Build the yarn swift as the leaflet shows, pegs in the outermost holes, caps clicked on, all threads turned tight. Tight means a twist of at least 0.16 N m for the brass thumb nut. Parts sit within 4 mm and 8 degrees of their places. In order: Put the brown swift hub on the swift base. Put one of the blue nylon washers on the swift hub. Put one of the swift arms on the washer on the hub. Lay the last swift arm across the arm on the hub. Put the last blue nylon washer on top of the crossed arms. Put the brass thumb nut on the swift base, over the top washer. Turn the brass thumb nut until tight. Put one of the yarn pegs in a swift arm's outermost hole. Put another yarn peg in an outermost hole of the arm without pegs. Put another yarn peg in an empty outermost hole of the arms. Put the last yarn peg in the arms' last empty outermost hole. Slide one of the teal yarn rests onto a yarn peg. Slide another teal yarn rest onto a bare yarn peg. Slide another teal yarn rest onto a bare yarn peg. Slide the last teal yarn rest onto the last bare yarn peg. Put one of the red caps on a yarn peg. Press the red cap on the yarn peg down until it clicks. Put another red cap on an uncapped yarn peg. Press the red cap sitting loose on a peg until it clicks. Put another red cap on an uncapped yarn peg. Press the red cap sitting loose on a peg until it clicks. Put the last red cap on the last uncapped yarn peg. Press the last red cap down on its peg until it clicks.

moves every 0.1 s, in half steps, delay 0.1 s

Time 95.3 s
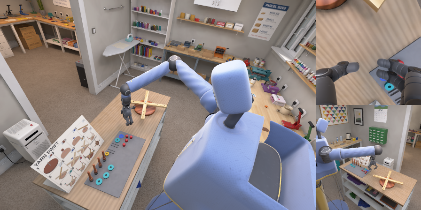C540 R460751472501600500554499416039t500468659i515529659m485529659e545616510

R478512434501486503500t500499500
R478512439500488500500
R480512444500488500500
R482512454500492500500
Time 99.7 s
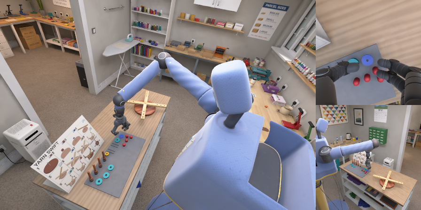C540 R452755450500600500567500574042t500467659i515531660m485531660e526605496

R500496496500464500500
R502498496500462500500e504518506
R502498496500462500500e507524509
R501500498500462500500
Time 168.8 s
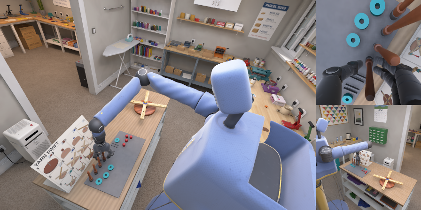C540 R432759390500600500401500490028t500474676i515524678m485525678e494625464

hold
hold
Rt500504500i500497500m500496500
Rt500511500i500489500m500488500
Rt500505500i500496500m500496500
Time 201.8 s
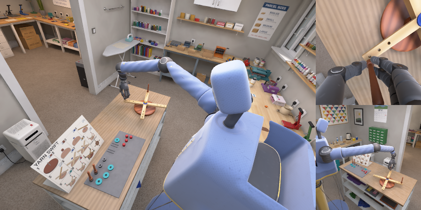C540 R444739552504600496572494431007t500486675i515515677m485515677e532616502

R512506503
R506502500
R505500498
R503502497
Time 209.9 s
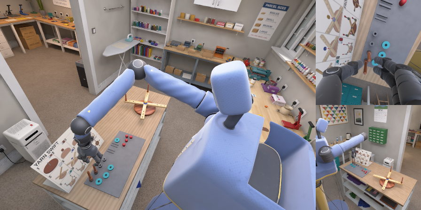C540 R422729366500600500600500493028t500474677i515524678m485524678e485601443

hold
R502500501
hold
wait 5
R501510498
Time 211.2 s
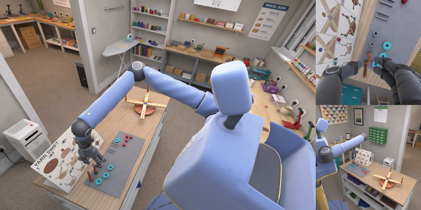C540 R422737366501600500600499493028t500474677i515524678m485524678e483608442

R503586497
R503578497e490552487
R501560498
R503540499
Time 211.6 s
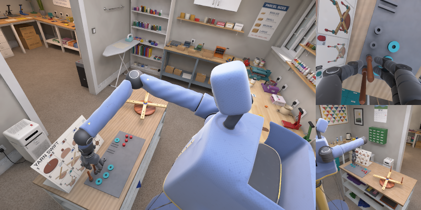C540 R422753366501600500600499493028t500474677i515524678m485524678e482617440

R502524496
R501510498
hold
hold
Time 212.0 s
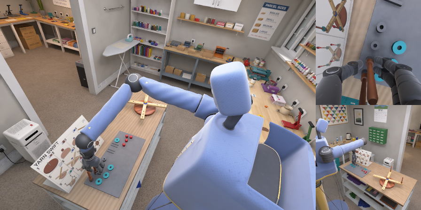C540 R422760365500600500600500493028t500474677i515524678m485524678e481622439

Rt500504500i500495500m500495500
Rt500511500i500489500m500489500
Rt500507498i500493498m500494498
Rt500502500i500497500m500497500
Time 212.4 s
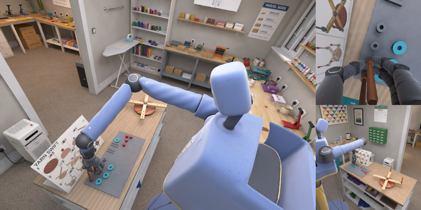C540 R422760365500600500600500493015t500481677i515518679m485518678e481622439

Rt500504499i500496499m500496499
Rt500516494i500487496m500487496
Rt500526487i500478491m500479491
Rt500528485i500476489m500478490
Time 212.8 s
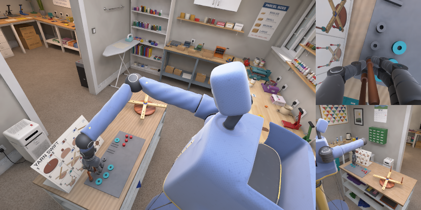C540 R422760366500600500600500493009t500484676i515516678m485514677e481622439

Rt500525488i500478490m500481492
Rt500519491i500482492m500486494
Rt500516493i500484493m500488495
hold
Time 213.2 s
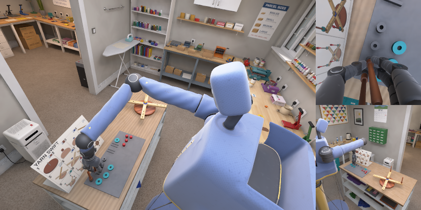C540 R422760366500600500600500493008t500485675i515515678m485514677e481622439

hold
R501486498t500518492i500483493m500487495
R503474499t500519491m500486494
R502462501i500482492
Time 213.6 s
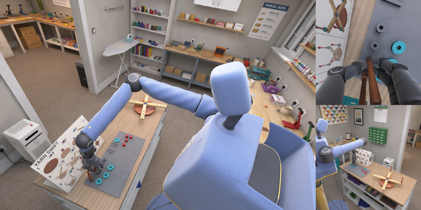C540 R422758365500600500600500493008t500485675i515515678m485513677e481621439

R506454507
R522448526500498500500
R538448548500496500500
R554456568500494500500t500520491i500481492m500485494
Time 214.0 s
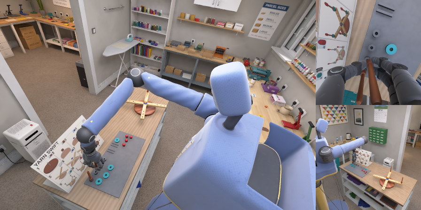C540 R426747371500600500600500494008t500485675i515515678m485513677e485612447

R565468579501492498500t500523488i500479490m500483492e546464576
R567478584501492498500t500526486i500476489m500480491e552468578
R567484584501492498500t500527486e558474580
R568490582501492498500t500525487i500477489m500481491e558482574
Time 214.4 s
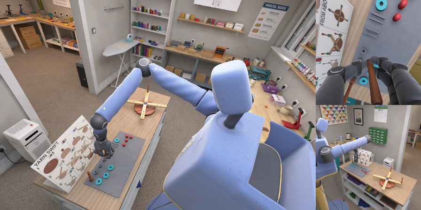C540 R440742390500600500600500500007t500485675i515515678m485513677e497605465

R565488583501492498500e562480574
R566490582500492496500t500521490i500480491m500484493e564484570
R567490584502490496500t500518492i500482493m500486495e568482570
R565490583501490498500t500520491i500481492m500485494e572482567
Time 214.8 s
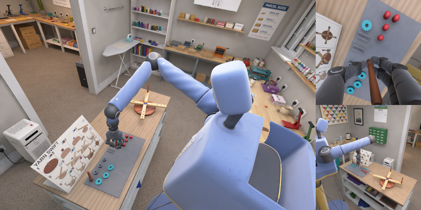C540 R454740409500600501600499507007t500485675i515515678m485513677e511600482

R566490582501492498500t500519491i500482492m500486494e573484563
R568492582501490498500e577484560
R566490582501490498500
R565490583502490496500
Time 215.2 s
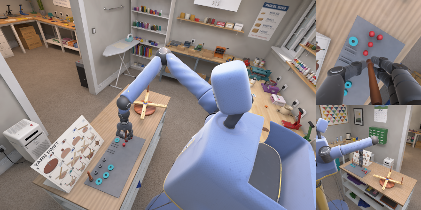C540 R467739426501600501599499513007t500485675i515515678m485513677e524596492

R565490583502490496500
R566490582501490498500e587484547
R568490582501490498500e590484544
R566490582501490498500e594490544
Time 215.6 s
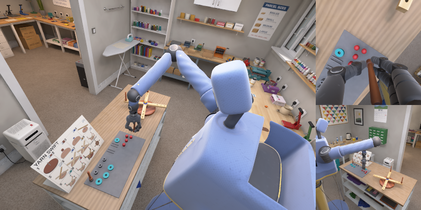C540 R483737448502600501598498522007t500485675i515515678m485513677e548592507

R565490583501490498500e596492540
R567490584501490498500e595492533
R566490582503490499500e594492528
R566490582503490499500e599498528
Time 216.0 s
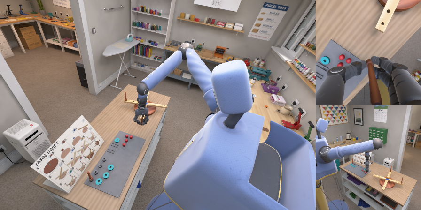C540 R496735465502600501596498528007t500485675i515515678m485513677e565590514

R565488583502492496500e598500525
R565490583502492496500e596500520
R567492584501490498500e596498514
R565488579501490498500t500520491i500481492m500485494e602520516
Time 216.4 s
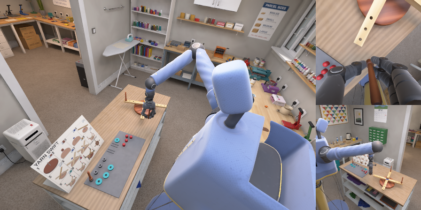C540 R512734486503600501593497536007t500485675i515515678m485513677e592589520

R563488578501490498500t500521490i500480491e613554521
R564490581503492499500i500479491m500484493e614562517
R567490584503492499500t500524488i500477490m500482492
R568490582501492498500t500527486i500475488m500479491
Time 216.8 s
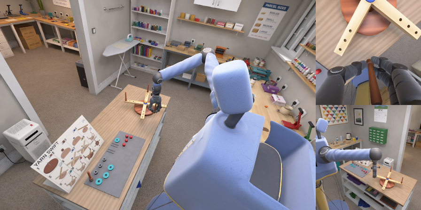C540 R526732505503600502590496543007t500485675i515515678m485513677e617598524

R566490582501492498500
R564492581503492499500
R563496578503492497500e572532493
R560500575502492496500e563534494
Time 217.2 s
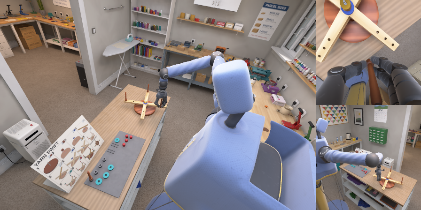C540 R538731522503600502588496548007t500485675i515515678m485513677e631601523

R556506569501494498500e551528493
R544510555t500525487i500476489m500481491e537518494
R536516543503498499500t500522489i500478490m500483492e526516496
R522518526e509514499
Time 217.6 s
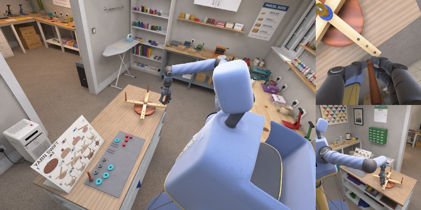C540 R549734536504600502586495551007t500485675i515515678m485513677e643607522

R512520514t500519492i500482492m500487494e502512501
R505516504
R503508499
hold
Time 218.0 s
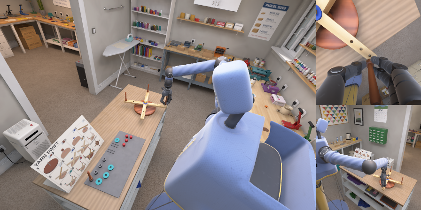C540 R552738540505600503586495551007t500485676i515515678m485513677e645609522

R502498496t500519491
hold
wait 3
R500496496
R498496495
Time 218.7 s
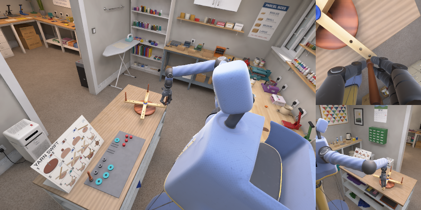C540 R552738540505600503586495551007t500485676i515515678m485513677e645609522

hold
hold
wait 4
R501498498
R499502502
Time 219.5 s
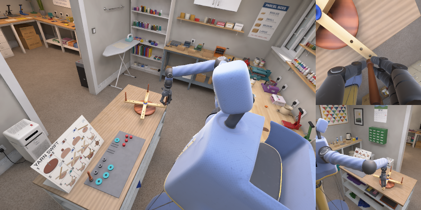C540 R551738540505600503586495551007t500485676i515515678m485513677e645609522

R500506506
R498510510e501518503
R499508508499500502500e501526503
R501506503e499520502
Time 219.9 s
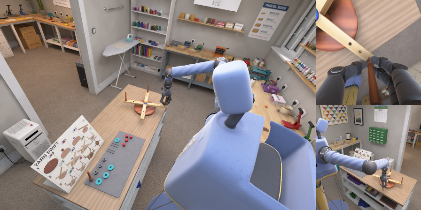C540 R551741542504600502586495551007t500485676i515515678m485513677e644612522

R500502500e497508501
R499502497e497508501
R500502496
R502506496
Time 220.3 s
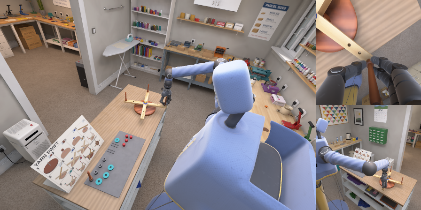C540 R551742542504600502586495551007t500485676i515515678m485513677e644613522

R502506496501500503500
R502508496500500504500
R503508497501500507500
R503510497501500507500e524524495
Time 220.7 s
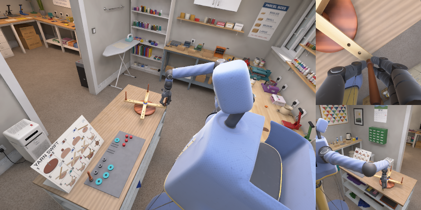C540 R551745542501600503586498551007t500485676i515515678m485513677e647615522

R503512497501500507500e524528495
R502512496t500520490i500480491m500486494e519524497
R502506496501500503500t500523489i500478490m500483493
R502504496t500526487i500476489m500481492
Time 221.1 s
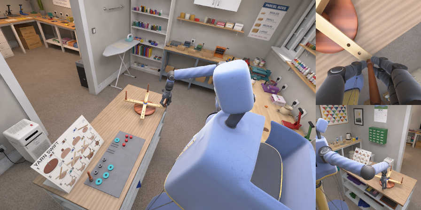C540 R551747542497600503586500551007t500485675i515515678m485513677e651619521

Rt500527486i500475488m500480491
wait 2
R502506496
R502512496499500502500
R502514496
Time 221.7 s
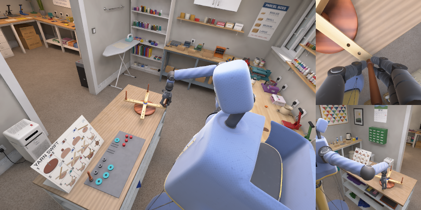C540 R551748542497600504586501551007t500485675i515515678m485513677e651619521

R502514496
R500514496
R500512496
R502508496
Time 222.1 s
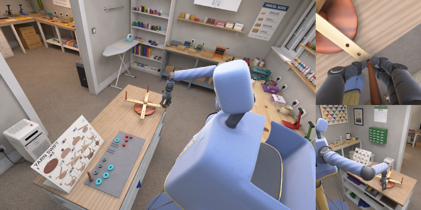C540 R551750542496600503586501551006t500485675i515515678m485513677e651620521

Rt500527485i500477489m500479490
hold
hold
R502502496499500497500t500514494i500488496m500489496
